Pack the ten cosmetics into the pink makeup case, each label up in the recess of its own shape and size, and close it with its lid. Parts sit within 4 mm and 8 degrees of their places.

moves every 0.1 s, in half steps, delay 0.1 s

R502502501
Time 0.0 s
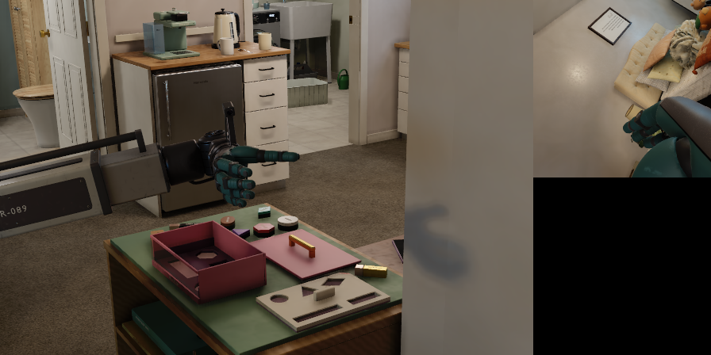C517 R500583527580488441441502419093t515490622i521603619m504605623r487605619l472601598e452597574

Rm500499500
R501504503i498500500m500485501r500493502l500498501
R501504503i496500500m500461494r500464501l501481507
Ri495500500m501442477r501441485l504457503
Rm502447465r503438464l509439482
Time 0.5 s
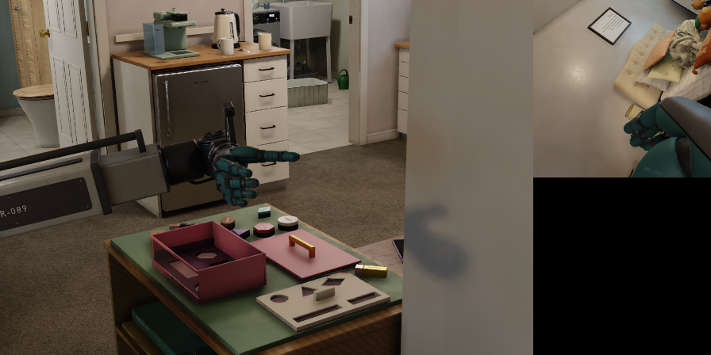C517 R500583527580488441441502419091t515490622i519603619m504590624r487595622l472597601e452597574

Rm502468470r505460461l509450468
Ri499500500m501488483r503483471
Rm501497493l503492483
hold
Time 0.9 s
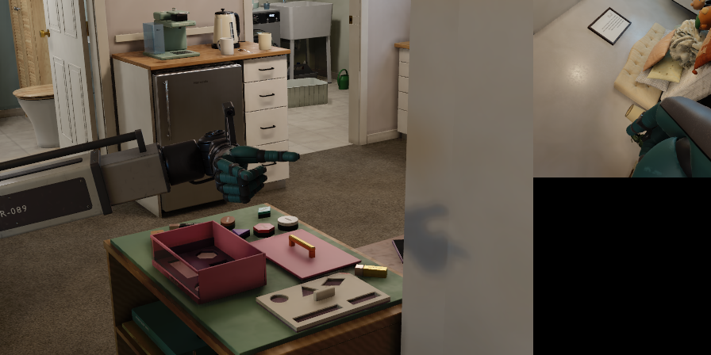C517 R500583527580488441441502419065t515490622i516603619m506537590r491533584l480535578e452597574

Rr500499497 B503504500
Rl501500498 B512514500
B522525500
Rl501500499 B530534500
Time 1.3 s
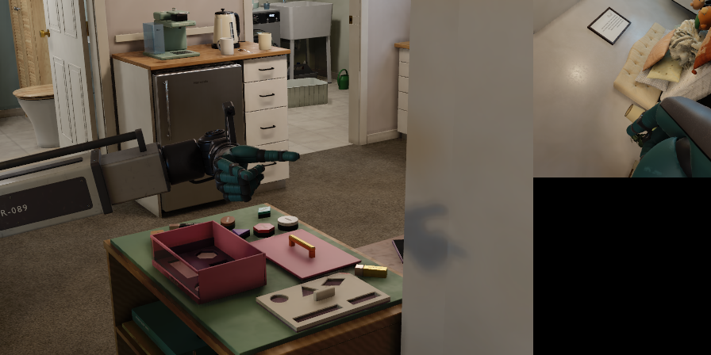C517 R500584529580489441441503419065t515490622i516603619m506537587r491531579l481533572e452597577

B533538500
B531536500
B524528500
B513516500
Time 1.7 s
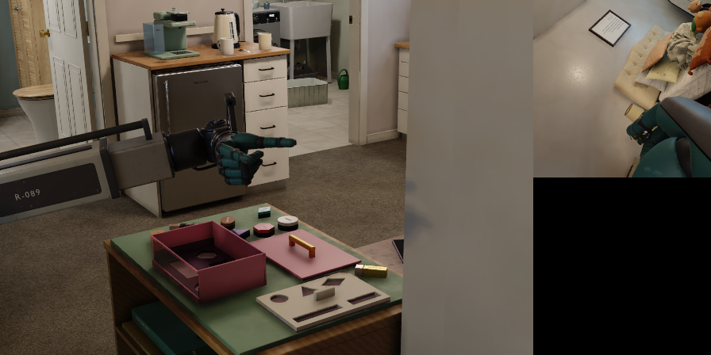C517 R499583551580488442441502419065t515490622i516603619m506537587r491531578l481533571e452597598

hold
hold
hold
hold
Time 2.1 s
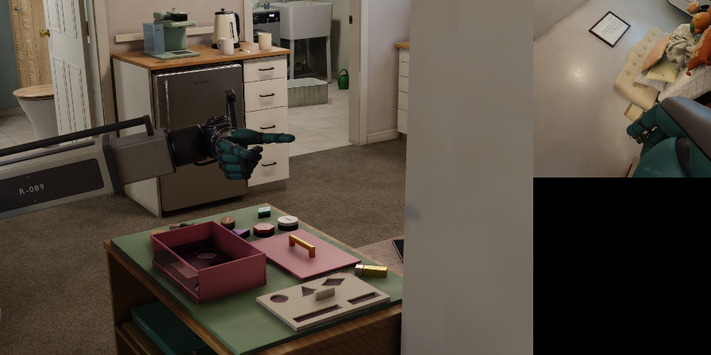C517 R499583555580488441441502419065t515490622i516603619m506537587r491531578l481533571e452597603

hold
hold
hold
hold
R502494501e500488500
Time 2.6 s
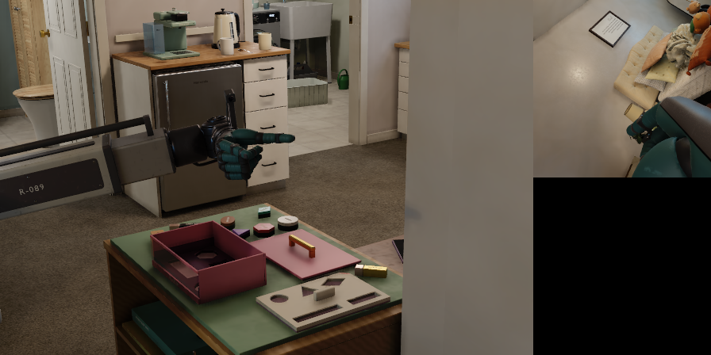C517 R499583556580488441441502419065t515490622i516603619m506537587r491531578l481533571e451597603

R501482503e500474500
R501468503e500460500
R502456501e500450500
R502450501e500446500
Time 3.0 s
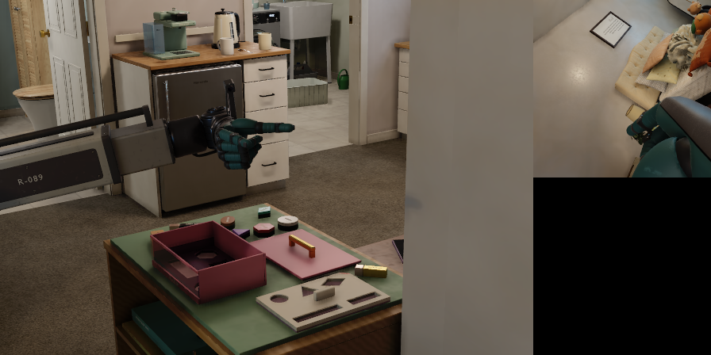C517 R499577556580488441441502419065t515490622i516603619m506537587r491531578l481533571e451593603

R501458503e500454500
R501470503e500464500
R502472501e500464500
R502464501e499456497
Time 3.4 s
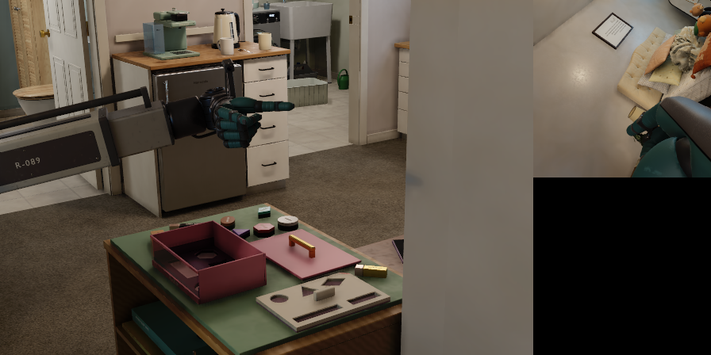C517 R499568556580488441441502419065t515490622i516603619m506537587r491531578l481533571e452583603

R501462503e500456500
R501466503e500460500
R502468501e500462500
R502472501e500464500
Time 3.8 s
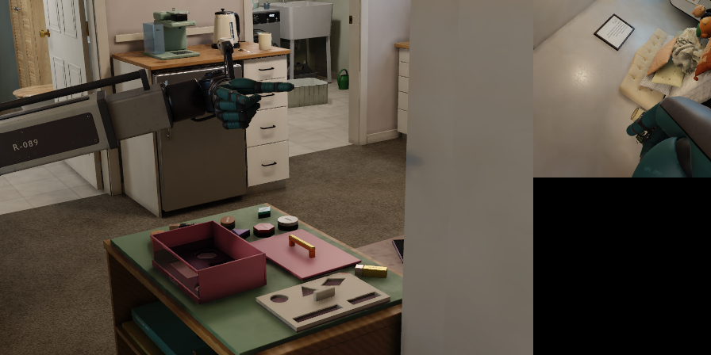C517 R499560556580488441441502419065t515490622i516603619m506537587r491531578l481533571e452575603

R501474503e500466500
R501484503e500476500
hold
hold
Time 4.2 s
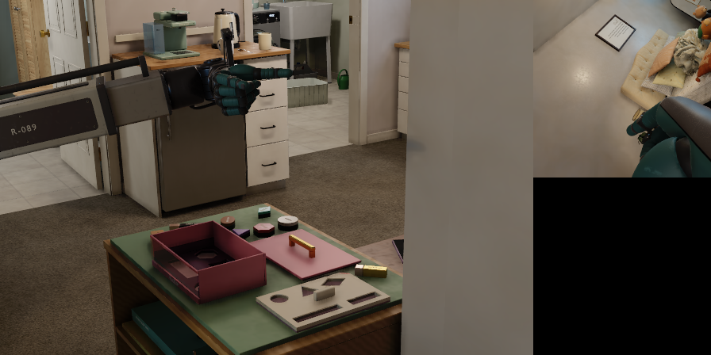C517 R499555556580488441441502419065t515490622i516603619m506537587r491531578l481533571e451569603

hold
hold
R508500507497496501500
R521500519494492504500t500501500
R546496543485482511500t500506501i500495501m500499499r500500498l501500499
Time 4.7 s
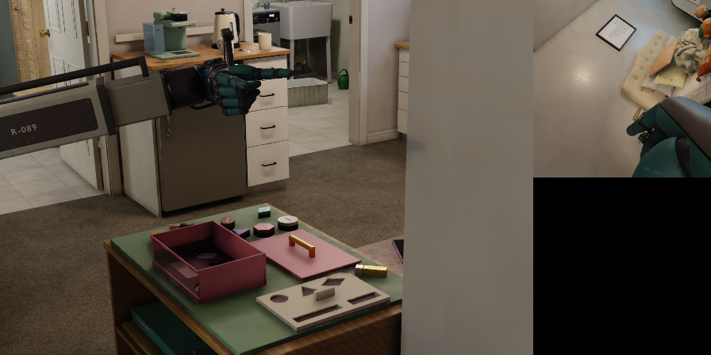C517 R499555556581488442442502418065t515490622i516603619m506537587r491531578l481533571e451569603

R571492572474470518500t500502500i500499500m499500500r500500499l501500500
R588494600465460523500t500505501i500496501m500500499
R597498622458454527500t500513502i500489503m500499497r500499496l501499498
R594506636453452529500t500500499i499500500m500500501r500500501l500500501
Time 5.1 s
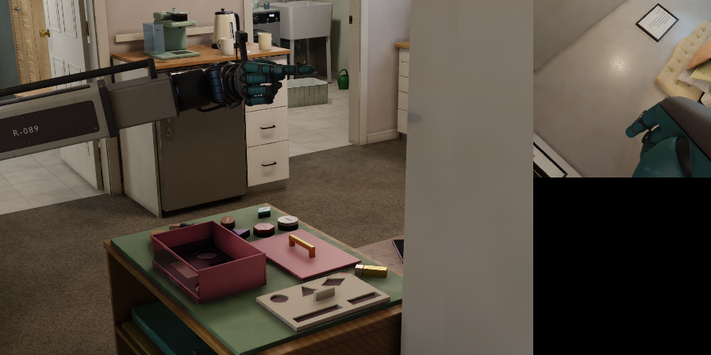C517 R513553571592490461460481410060t515494622i516601619m506536586r491531578l482532570e455571609

R584514645451452528500t500505500i500497501m500499500r500500499l501500500
R574522654449452528500t500494499i500505499m500501502r500501502l500501502
R564532659448454525500t500497499
R550544660446454524500t500497499i500502499
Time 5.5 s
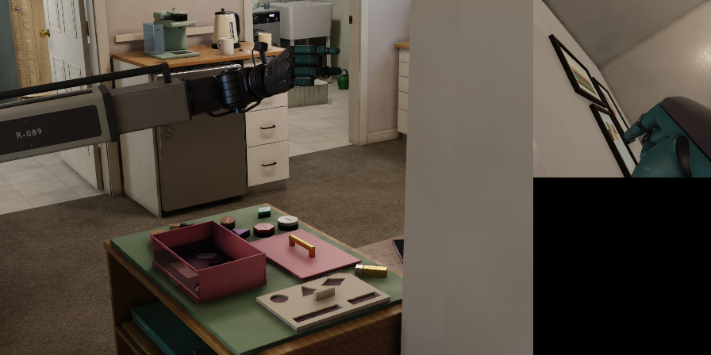C517 R532556603600503496498445417052t515499623i516597621m506536586r491531578l482532570e459576619

R541552663444454524500i500499500
R528562663442454523500t500502501i500497501r500500499
R518570661441456520500t500512502i500488503m500499497r500499497l501499498
R505578656442456518500t500502500i500503499m500499500r500500499l501500500
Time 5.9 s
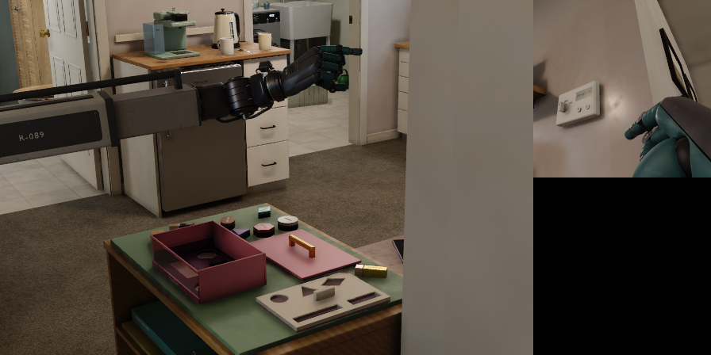C517 R541567638595524522532419450056t515496622i516597620m506537587r491532578l481533571e462581629

R495588652440454518500t500501499i500503499
R484596644440454518500t500495499i500502500m500500501r500500501
R472600635440454516500t500498499
R463606625441454514500t500501500i500499501
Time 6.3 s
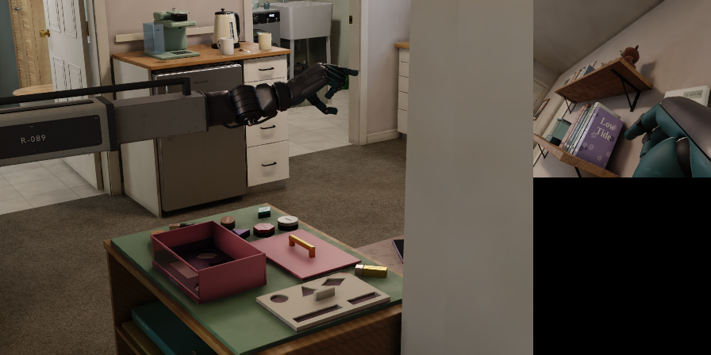C517 R540586671581549533551414502052t515500622i516597620m506536587r492532578l482532570e464587640

R455612618439452513500t500501500
R447612606440452511500t500511501i500490502m500500499r500499498l500500499
R439614592441452510500t500501500i500499500m500500501r500500499l500500501
R433618579441452510500t500501500i500499500
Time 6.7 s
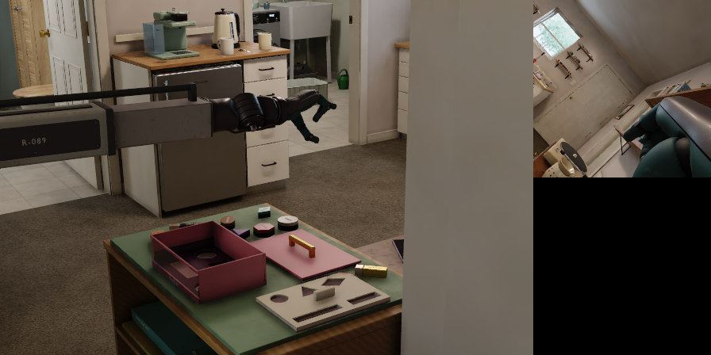C517 R530610697564570531548431555048t515501622i516594621m506536586r492531578l482532570e465593651

R431616568443450510500t500507500i500493501m500499498r500500498l501500499
R426614555444450511500t500499499i500499500m500501500r499500500l501500500
R424612542444450511500t500502499i500499500
R431598529451454511500r500500501
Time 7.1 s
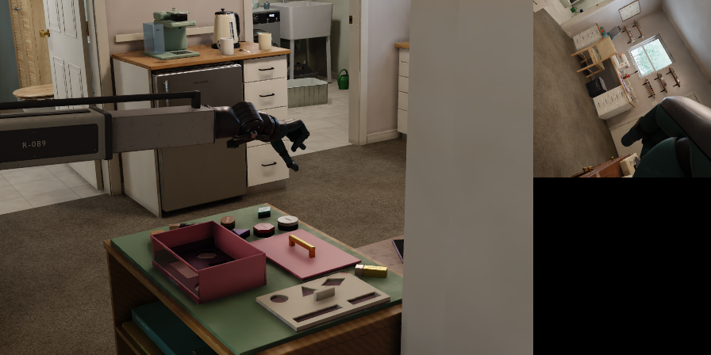C517 R514635711551584518524466591039t515507623i516587623m506535585r492531577l482532570e464600662

R442580517460462510500t500499500i500499500m500500501
R460552508472474506500
R480526503485486505500t500501500
R493510502
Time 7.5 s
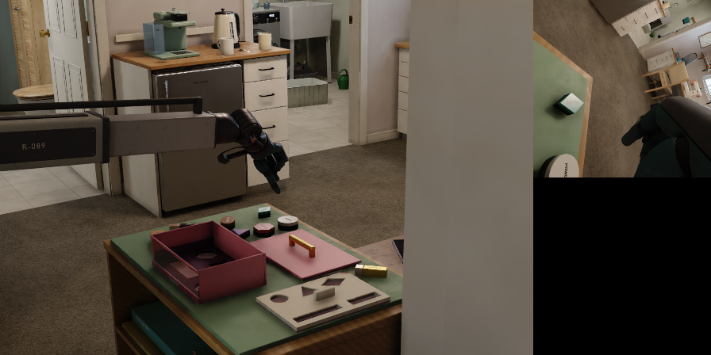C517 R501652715543590504499496600042t515505622i516589622m506536587r492531578l482532570e464605671

hold
R500502500500500500500
hold
hold
hold
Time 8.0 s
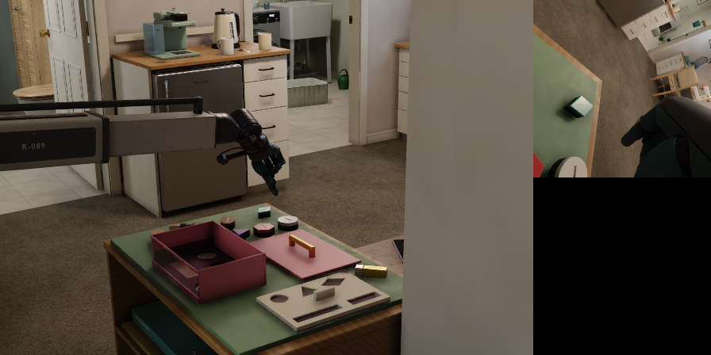C517 R500653715541591503496498600041t515506622i516588622m506536587r492531578l482532570e464605672

R503504499
hold
R503504499
R502504501
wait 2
R506510502
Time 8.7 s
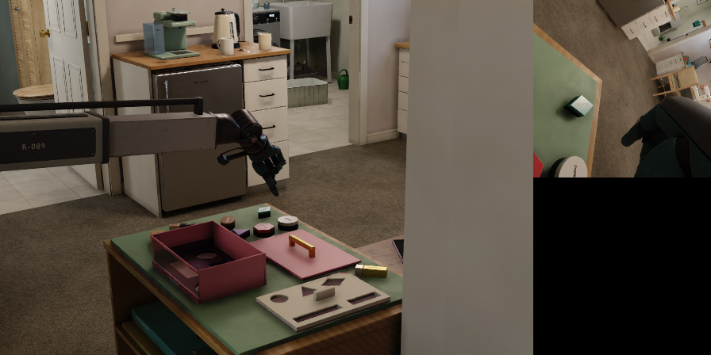C517 R500654716541591503497498600041t515506622i516588622m506536587r492531578l482532570e464605672

R508522507
R516550515
R520572520
R516566519
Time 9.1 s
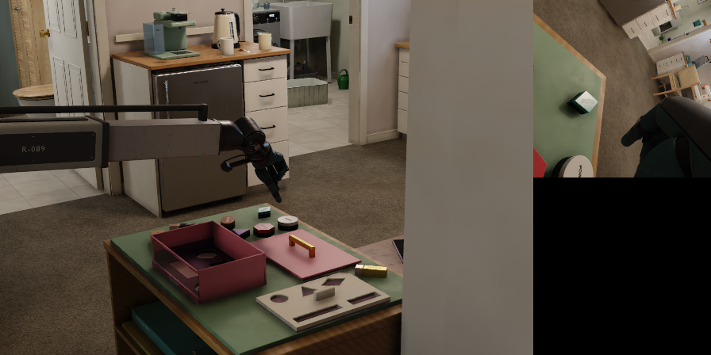C517 R503661718541591503497498600041t515506622i516588622m506536587r492531578l482532570e466610674

R511544511498502499500
R505522504
R502508501500500500500
hold
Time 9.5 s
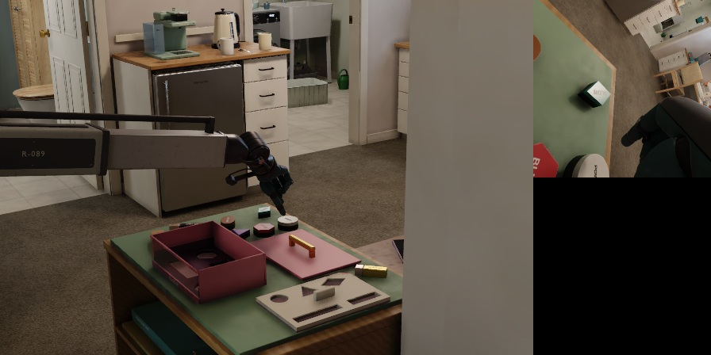C517 R505669720542591502497499600041t515506622i516588622m506536587r492531578l482532570e468618677

hold
R506518500
R513532501t500502500i500498500
R513540501
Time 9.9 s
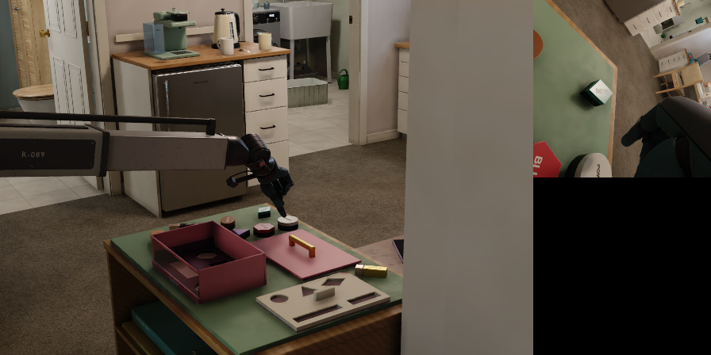C517 R506671720541591502497499600041t515506622i516588622m506536587r492531578l482532570e469619677

R511538500t500500501i499492500
R509530499t500503500i499491500
R504522500t500506500
Rt500510500i500497501
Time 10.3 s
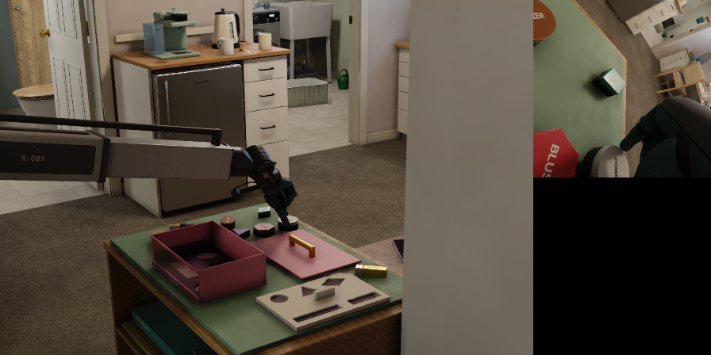C517 R508678720541591502497499600035t515508622i515581622m506536587r492531578l482532570e471626677

Rt500501500i501495501m500500499r500500499
Rt500504500i501489500m500499497r500499497l501500498
Rt500507499i501484499m500498496r500499496l501499496
Rt501510499m500498496r500499496l502499496
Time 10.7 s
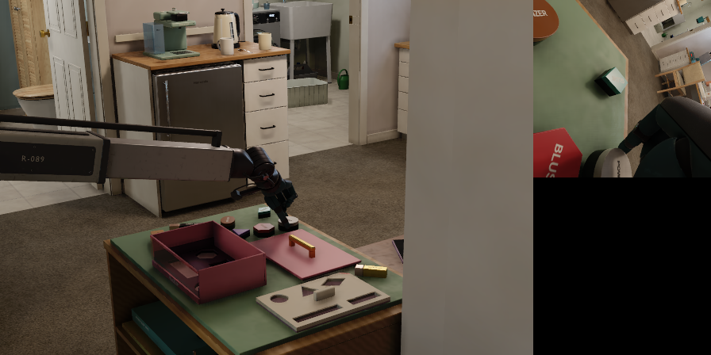C517 R508678720541591502497499600030t515511622i515577623m506536585r492531577l482532569e471627677

R501504498t501513498i501486498m500498496r500499496l502499496
Rt501510499i501489499m500498496r500499496l502500496
Rt501507499i501490499m500499496r500499496l501499496
R502498501t501511499i501486499m500499496r500499496
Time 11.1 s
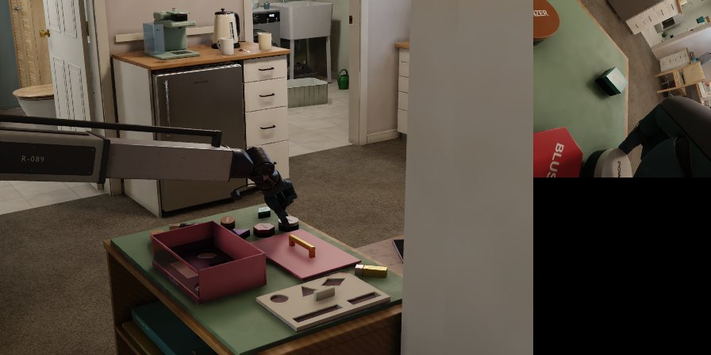C517 R508678720541591502497499600028t515512622i515576623m506533581r492530573l484531564e471627677

R502490501t501514498i501483498m500499496r500499496l500500497
R501466498m500499496r500499496
R498432493502502501500m500499496r500499496l501500498
R490412477502512501500m500499496r500499496l501500498
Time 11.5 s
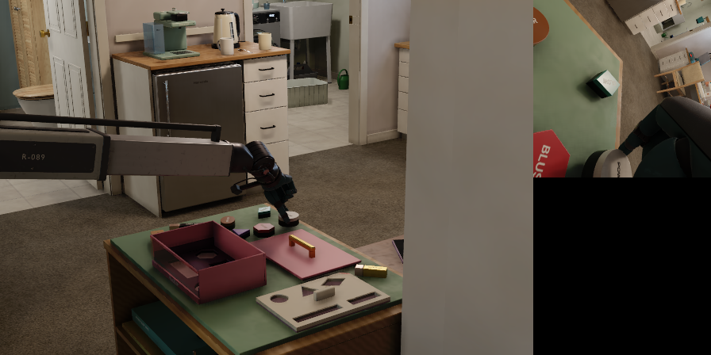C517 R508673720541591502497498600027t516511623i514576623m507532576r492529569l483531560e471623677

R477408453500528500500
R465426429500542500500m500500497r500500497l500501498
R455458406500554500500
R451486393500562500500
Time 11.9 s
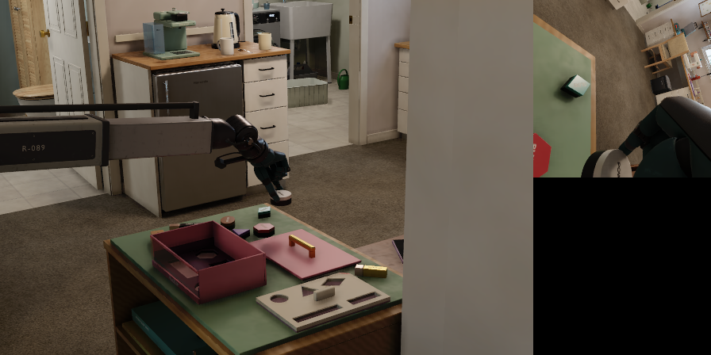C517 R502655708540591493521498598027t516511623i514575623m507532572r492528566l483531557e461607670

R449498393498564499500m500501498r500501498
R448504390498564499500
R450506389498564499500
R450506389497566501500
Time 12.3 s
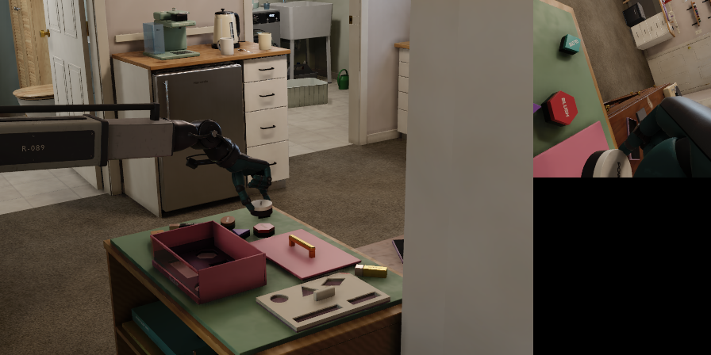C517 R490654683533591476563498577027t516511623i514575623m507533570r492529565l483531557e441605658

R451508387497566501500
R451510387498566499500
R451512387497566501500
R453512388497566501500
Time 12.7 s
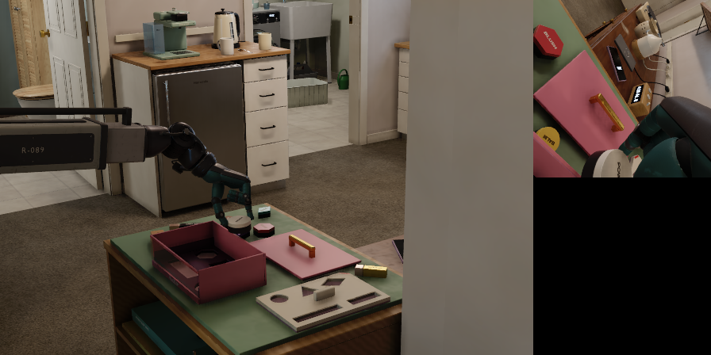C517 R478655658518591464592497539027t516511623i514575623m507533570r492529564l483531557e427605649

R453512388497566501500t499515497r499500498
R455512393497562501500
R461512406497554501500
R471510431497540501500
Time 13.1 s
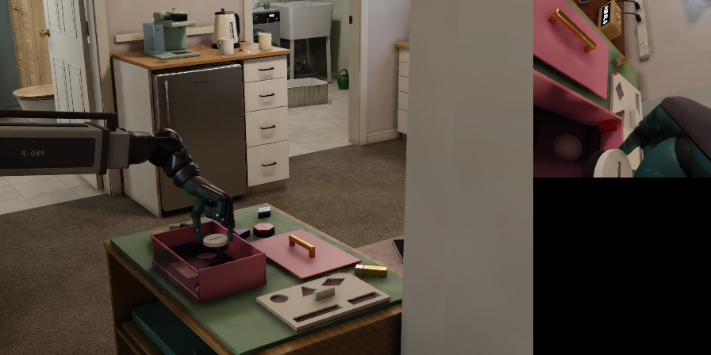C517 R468656635499592460600498493027t515512623i514576623m507533570r492529564l483531556e420606640

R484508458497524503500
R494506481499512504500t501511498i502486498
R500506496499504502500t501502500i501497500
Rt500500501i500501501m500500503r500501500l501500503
